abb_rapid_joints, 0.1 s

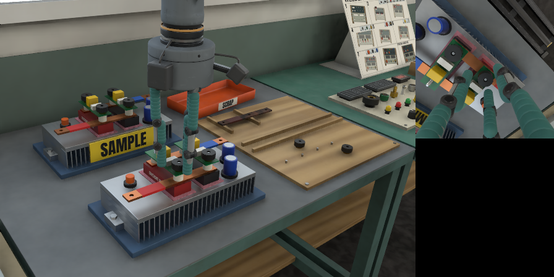R joints 23 31 40 94 -14 54 -64, 442 -385 125, 0 1 -100, 9 100 1, 41. Torso joints 802. Camera 829 139 494, -58 -68 -45, -78 63 6
MoveAbsJ [22.9,31.2,40.2,93.7,-13.6,54.3,-63.8], vmax, fine, tool0;
g_MoveTo 40.7;
Set_torso [802.5];

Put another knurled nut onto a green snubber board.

MoveAbsJ [23.0,31.1,40.0,93.6,-13.7,54.7,-63.9], vmax, fine, tool0;
